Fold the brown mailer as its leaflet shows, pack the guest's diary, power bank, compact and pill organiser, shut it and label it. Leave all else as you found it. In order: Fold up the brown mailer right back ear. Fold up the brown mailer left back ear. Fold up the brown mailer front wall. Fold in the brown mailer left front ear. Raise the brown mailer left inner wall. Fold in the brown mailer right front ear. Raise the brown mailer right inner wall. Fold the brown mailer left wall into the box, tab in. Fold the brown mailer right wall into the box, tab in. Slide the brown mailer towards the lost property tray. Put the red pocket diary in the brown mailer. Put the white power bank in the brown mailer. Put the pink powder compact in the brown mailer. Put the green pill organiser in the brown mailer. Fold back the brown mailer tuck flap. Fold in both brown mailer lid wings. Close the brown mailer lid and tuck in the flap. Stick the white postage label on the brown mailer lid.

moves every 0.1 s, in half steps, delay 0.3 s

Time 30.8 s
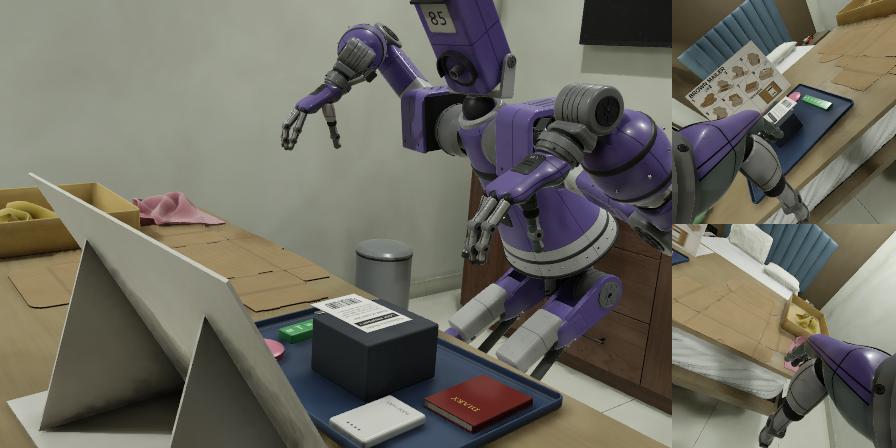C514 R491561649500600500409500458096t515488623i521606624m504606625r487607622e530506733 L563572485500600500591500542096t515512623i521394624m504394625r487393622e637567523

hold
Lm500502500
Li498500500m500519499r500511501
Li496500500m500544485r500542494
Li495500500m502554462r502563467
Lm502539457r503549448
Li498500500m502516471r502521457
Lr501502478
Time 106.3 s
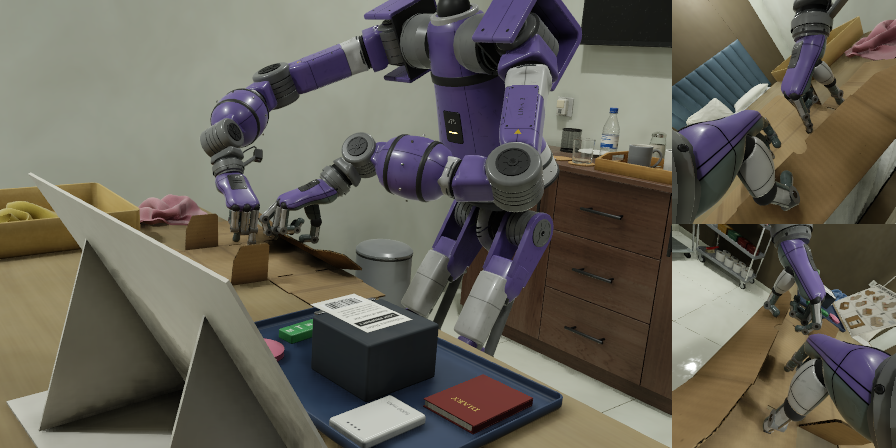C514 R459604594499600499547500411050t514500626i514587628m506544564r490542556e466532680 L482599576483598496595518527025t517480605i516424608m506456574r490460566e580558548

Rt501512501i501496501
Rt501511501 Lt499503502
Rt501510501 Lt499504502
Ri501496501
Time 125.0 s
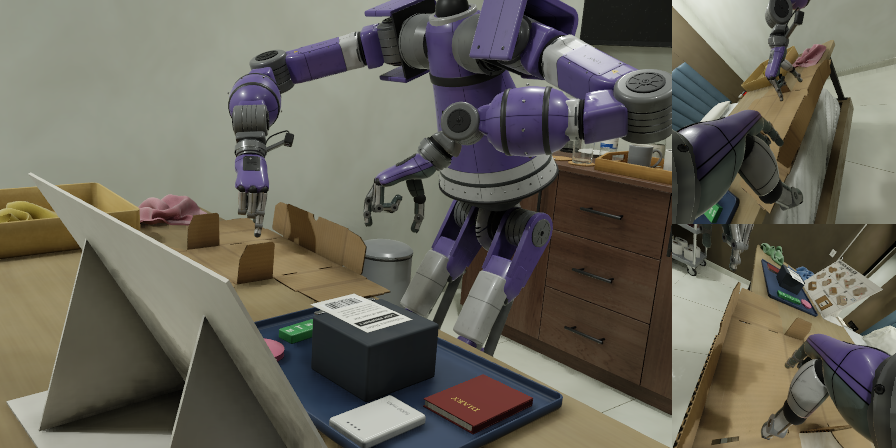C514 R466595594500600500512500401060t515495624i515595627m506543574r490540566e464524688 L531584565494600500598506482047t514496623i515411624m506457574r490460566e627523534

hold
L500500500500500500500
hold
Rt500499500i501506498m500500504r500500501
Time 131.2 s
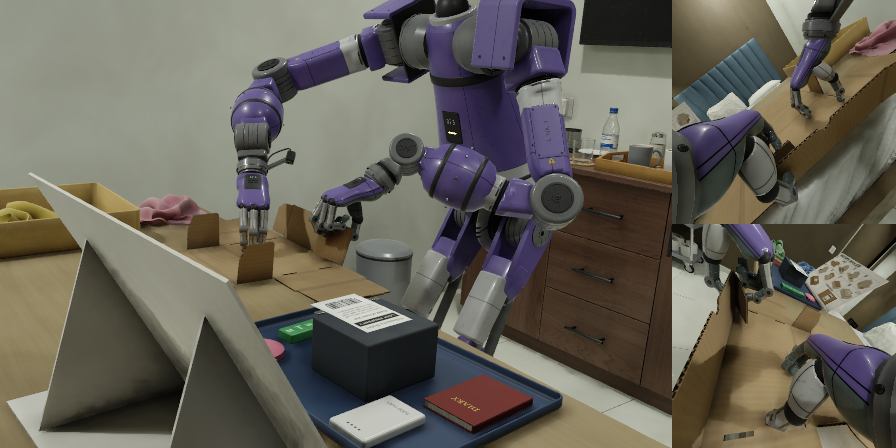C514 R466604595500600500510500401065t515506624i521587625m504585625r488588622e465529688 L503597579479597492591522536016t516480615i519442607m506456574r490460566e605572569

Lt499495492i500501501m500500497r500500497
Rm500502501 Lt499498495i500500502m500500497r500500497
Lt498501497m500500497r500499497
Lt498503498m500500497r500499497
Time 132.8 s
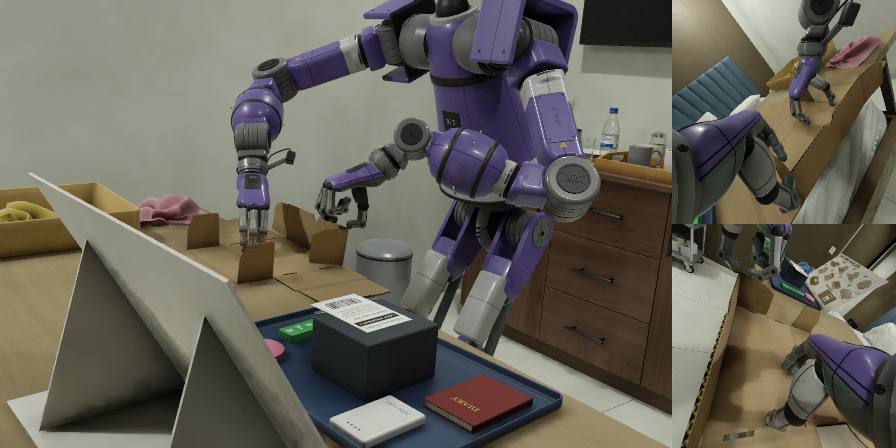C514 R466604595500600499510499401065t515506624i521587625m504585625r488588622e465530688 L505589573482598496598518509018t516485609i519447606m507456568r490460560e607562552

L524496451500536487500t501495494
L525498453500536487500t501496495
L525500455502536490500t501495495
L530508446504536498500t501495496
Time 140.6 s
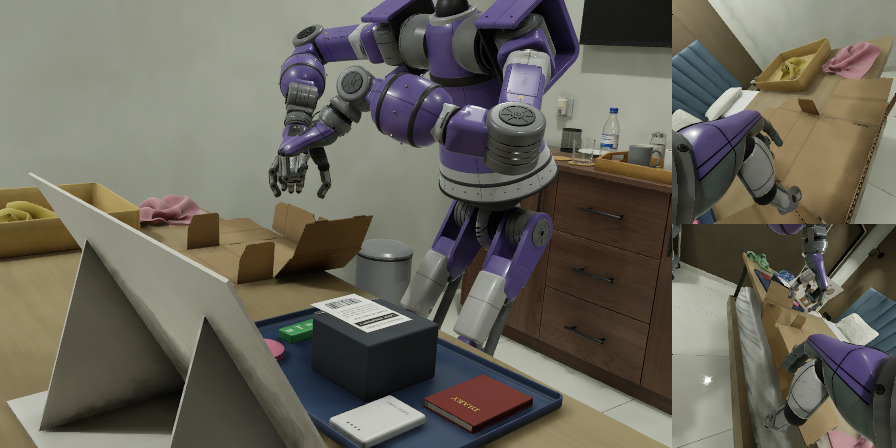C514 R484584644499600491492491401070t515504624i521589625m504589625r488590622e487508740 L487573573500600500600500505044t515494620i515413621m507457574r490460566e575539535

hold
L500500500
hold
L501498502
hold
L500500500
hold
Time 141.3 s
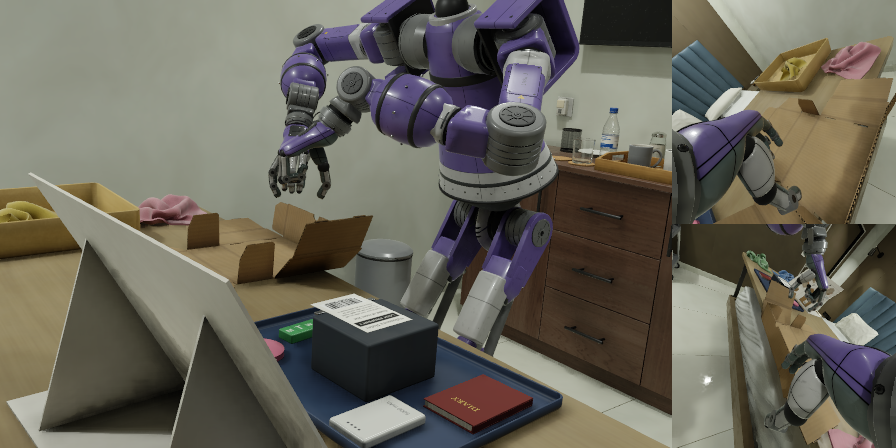C514 R484584644499600491492491401070t515504624i521589625m504589625r488590622e487508740 L487573573500600500600500505044t515494620i515413621m507457574r490460566e575540535

Lt500501500i500499500m500500501
Lt501505503i501494503m499499512r500501505
Lt501509504i503490504m498486535r499498526
Lt501514503i505486503m498463546r498471551
Lt501512500i505489500m499443534r498443547
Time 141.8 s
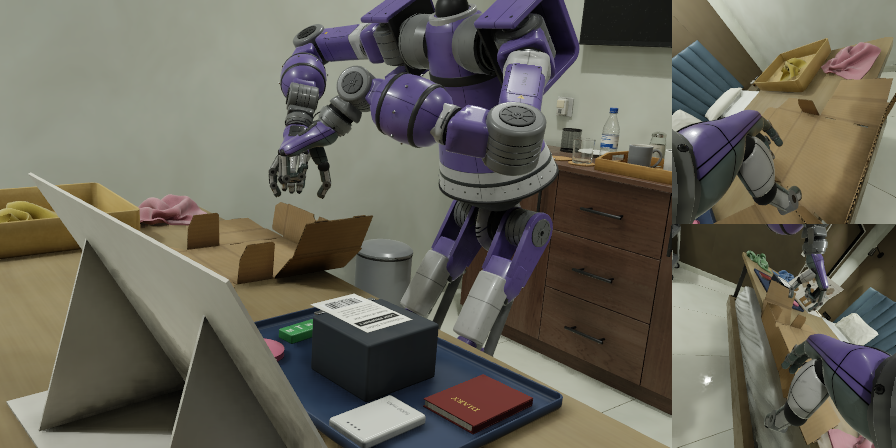C514 R484584644499600491492491401070t515504624i521589625m504589625r488590622e487508740 L487573573500600500600500505045t515494620i515412621m507457575r490460566e575539535

Lt499508499i503494499m500459514r499443525
Lm500476501r500468505
Lm500489500r500485498
Lr500491498
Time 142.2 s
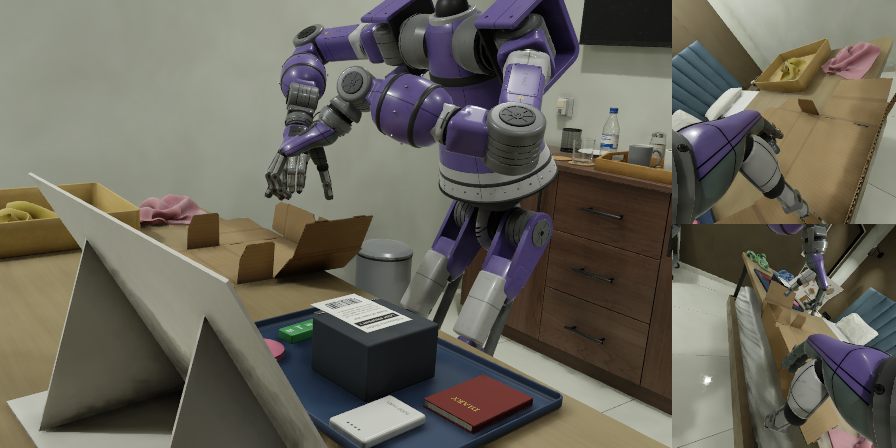C514 R484584644499600491492491401070t515504624i521589625m504589625r488590622e487508740 L487573573500600500600500505091t516509624i521397625m504410626r488420622e575539535

hold
Ri500501500m500499500
Rt500496501i498506501m500484495r500492499
Rt500490500i496511500m500468481r500471489
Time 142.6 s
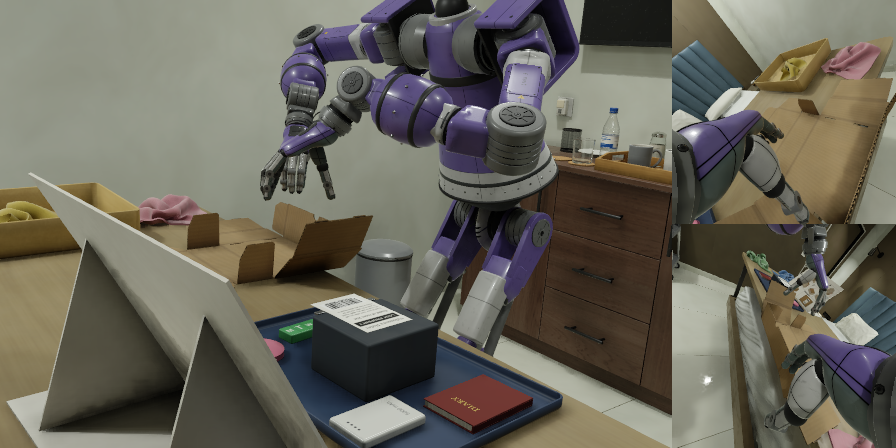C514 R484584644499600491492491401070t515504624i521589625m504589625r488590622e487508740 L487573573500600500600500505096t515512623i521396625m504394626r488395622e575539535

Rt500486499i495513498m501460459r501454467
Rt500488498i496509497m502473457r502463452
Ri498505499r502483463
Rr501497482
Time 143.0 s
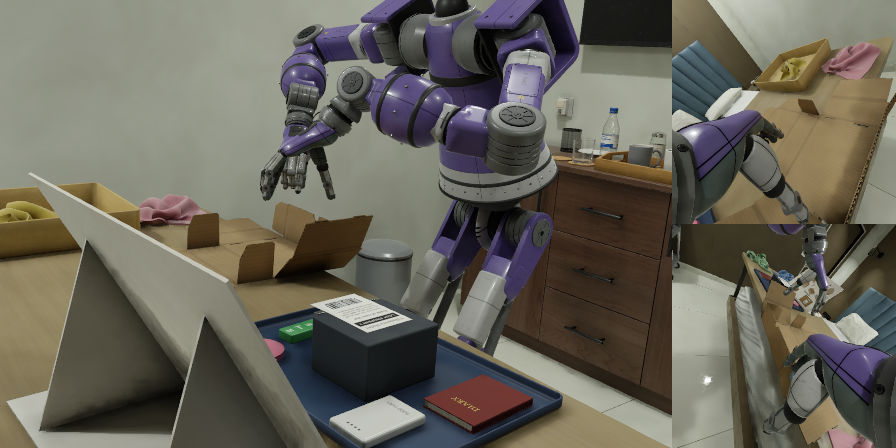C514 R484584644499600491492491401069t515497625i518599626m504562612r488567614e487508740 L487573573500600500600500505096t515512623i521396625m504394626r488393621e575539535

Rm500500497r501499493
Rr500500495
hold
hold
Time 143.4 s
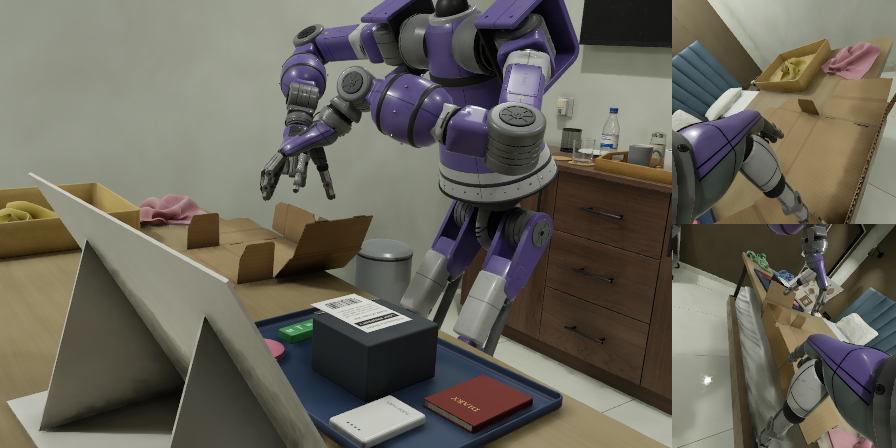C514 R484584644499600491492491401072t515488623i515606624m506543575r490540570e487508740 L487573573500600500600500505096t515512623i521396625m504394626r488393621e575539535

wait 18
Re503504501
hold
Re502502499
Re502500499
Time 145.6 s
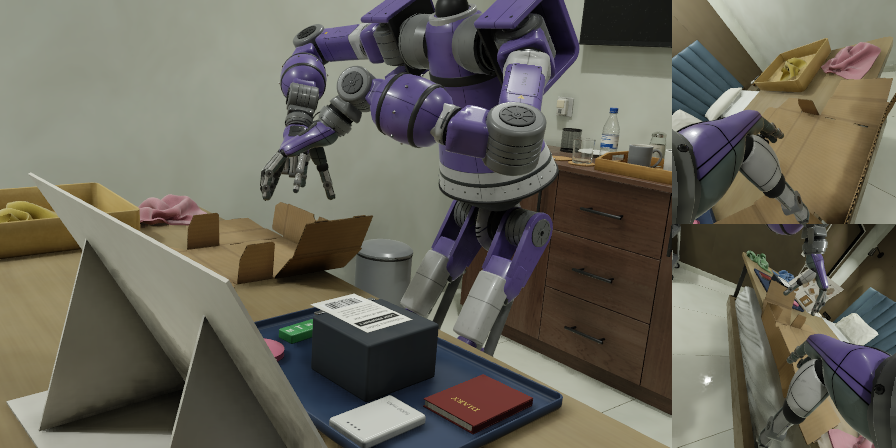C514 R484584644499600491492491401072t515487623i515606624m506544574r490540566e487508740 L487573573500600500600500505096t515512623i521396625m504394626r488393621e575540535

Re502504499
Re503504501
Re505504502
Re506508504
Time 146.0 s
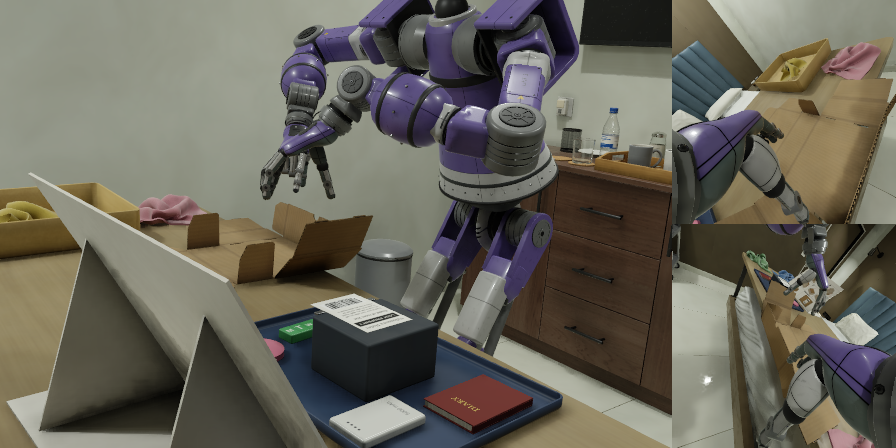C514 R484584644499600491492491401072t515487623i515606624m506544574r490540566e487509740 L487573573500600500600500505096t515512623i521396625m504394626r488393621e575540535

Re514524507
hold
Re515522508
Re517530508
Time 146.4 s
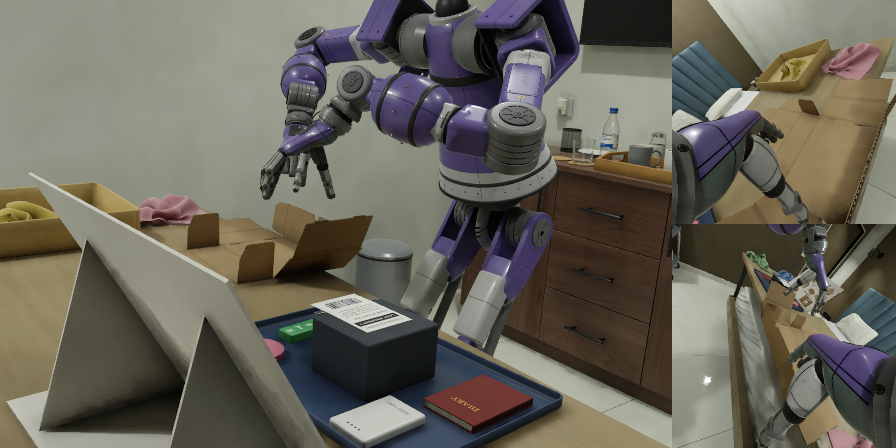C514 R484584644499600491492491401072t515487623i515606624m506544574r490540566e488510741 L487573573500600500600500505096t515512623i521396625m504394626r488393621e575539535

Re519532509
Re526542508
Re536558507
Re545572506
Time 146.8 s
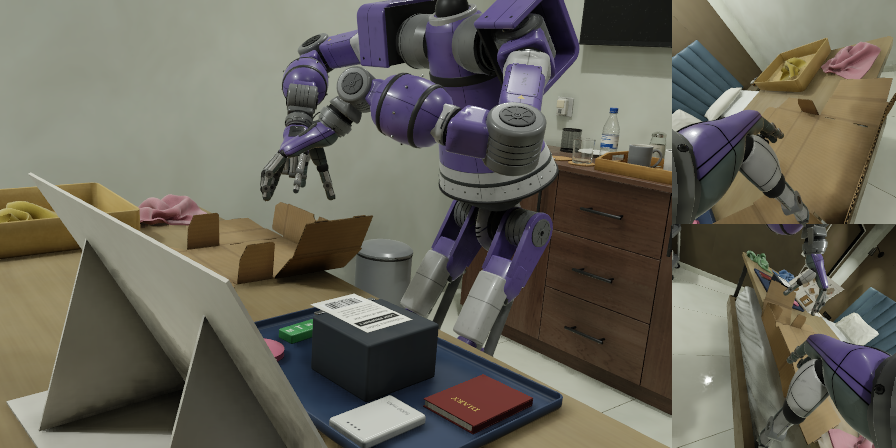C514 R484584644499600491492491401072t515487623i515606624m506544574r490540566e491515742 L487573573500600500600500505096t515512623i521396625m504394626r488393621e575540535

Re551578500
Re554584492
Re557586485
Re555586476
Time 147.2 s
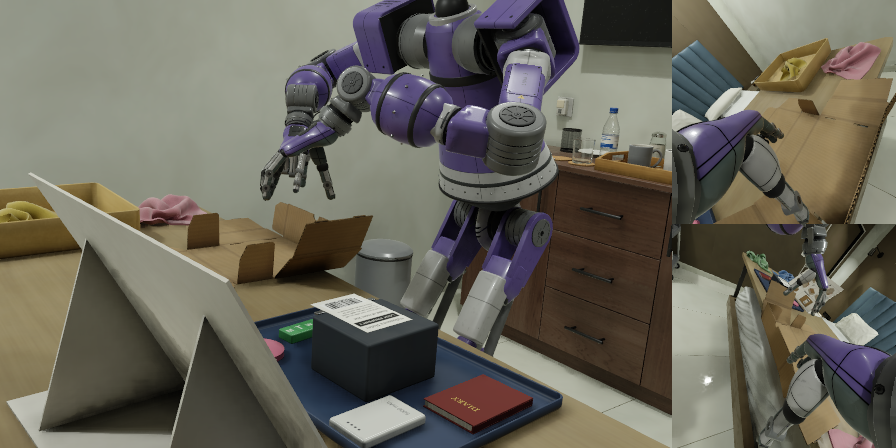C514 R484584644499600491492491401072t515487623i515605624m506544574r490540566e498525744 L487573573500600500600500505096t515512623i521396625m504394626r488393621e575539535

Re539560480
hold
hold
hold
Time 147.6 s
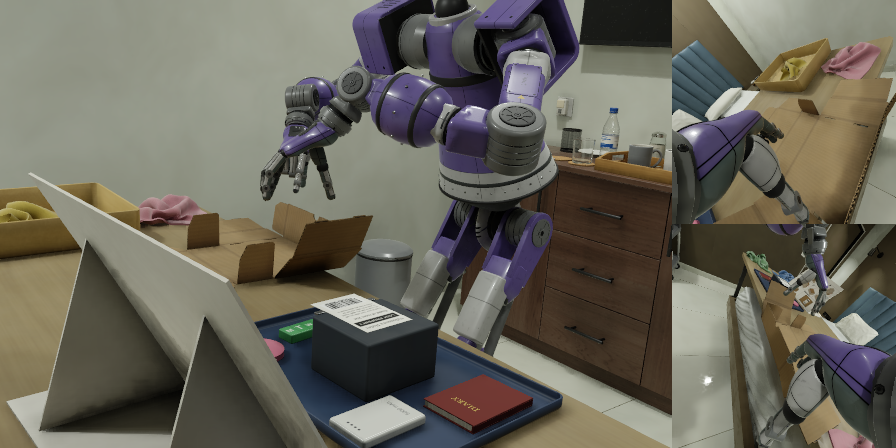C514 R484584644499600491492491401072t515487623i515605624m506544574r490540566e510543742 L487573573500600500600500505096t515512623i521396625m504394626r488393621e575540535

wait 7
Lt500497501i500503501m500503500r500504500
Lt500492501i500509500m500509499r500509500
Lt500489501i500511500m500511499r500512500
Lt500488500i500510499m500512500r500512500
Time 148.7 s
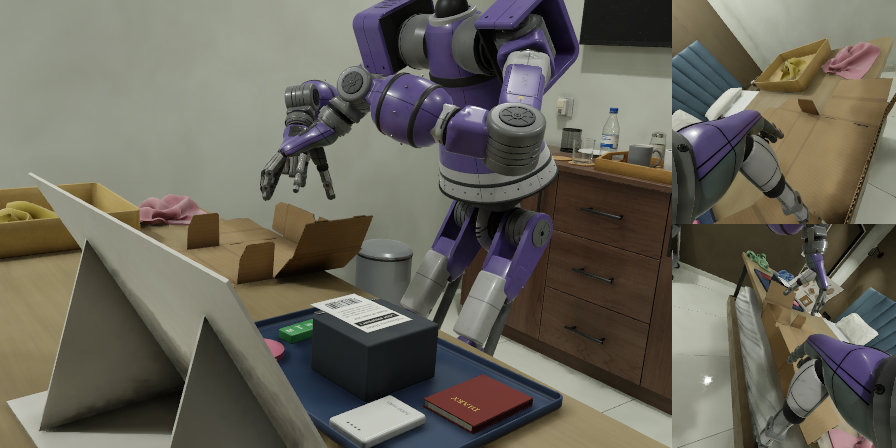C514 R484584644499600491492491401072t515487623i515605624m506544574r490540566e512546740 L487573573500600500600500505096t515512623i521396625m504394626r488393621e575540535

Lt500496500i500499500m500501500r500507500
Lt500491500i500505500m500504500r500506500
Lt500496500i500504500r499502500
Lt500496500m500505500r499502500
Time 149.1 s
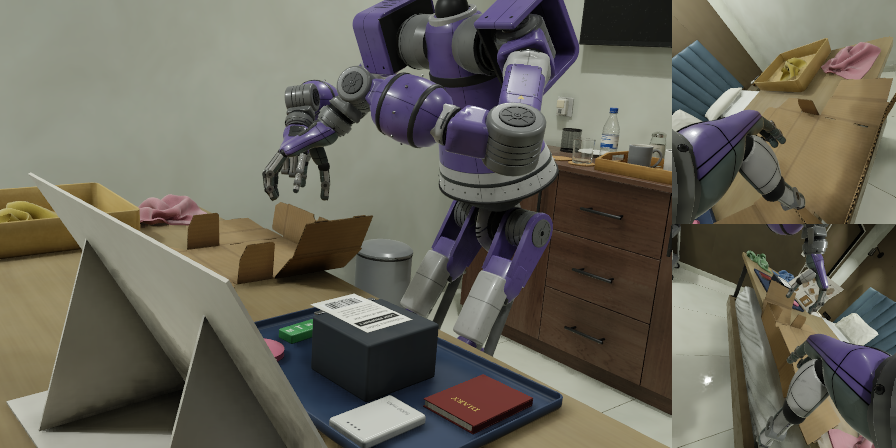C514 R484584644499600491492491401072t515487623i515605624m506544574r490540566e512546740 L487573573500600500600500505075t515499624i521409625m504407625r488408621e575540535

Lt500494500i500503500r500501500
Lt501483499i500509500m500505500
L500506500t500498500i500502500m500501500
L500532500t500507500i500497500
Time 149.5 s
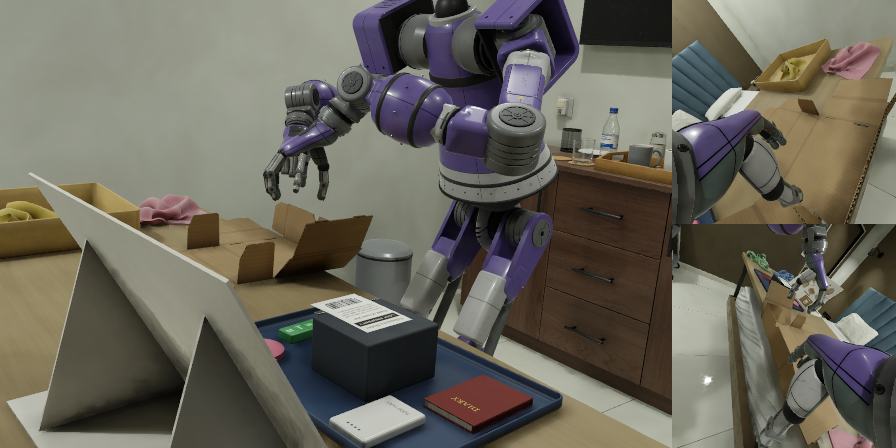C514 R484584644499600491492491401072t515487623i515605624m506544574r490540566e512546740 L487573573500600500600500505067t515494624i521412625m504411625r487412621e575540535

L501558502500498500500m500499500
L501572502
L501578502
L498578501
